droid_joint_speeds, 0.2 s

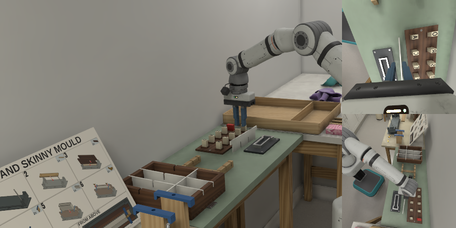R joints 3 49 65 0 66 -110, 737 -39 103, -1 0 -100, 96 29 -1, 18. Torso joints 506. Camera -549 1188 662, 79 -55 -27, -59 -80 -8

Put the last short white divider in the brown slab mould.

[0.22, 0.25, -0.47, -0.01, 0.20, -0.19, 0.84, 0.000]
